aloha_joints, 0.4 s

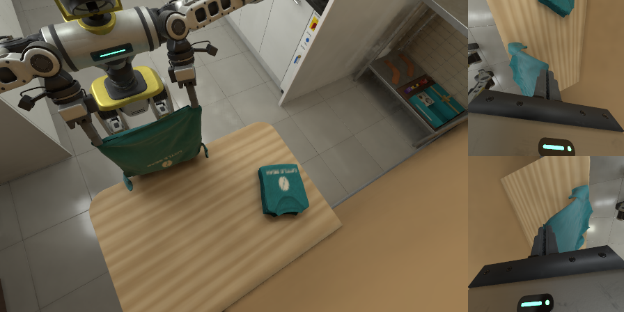R joints 119 45 -83 133 -85 94 -2, 356 -131 1193, 48 1 -88, -88 -1 -48, 3. L joints 141 48 -106 135 -79 81 154, 352 153 1194, 49 1 -87, 82 -35 45, 3. Torso joints 475. Base. Camera 749 -15 1768, -30 30 -91, 49 87 12
[2.465, 0.844, -1.848, 2.362, -1.378, 1.416, 2.685, 0.02, 2.080, 0.787, -1.457, 2.328, -1.485, 1.648, -0.036, 0.03, 0.475, 0.000, 0.000, 0.000]

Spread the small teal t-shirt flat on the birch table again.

[2.352, 0.802, -1.948, 2.233, -1.461, 1.339, 2.621, 0.00, 1.986, 0.767, -1.557, 2.202, -1.587, 1.574, -0.147, 0.05, 0.474, 0.000, 0.000, 0.000]
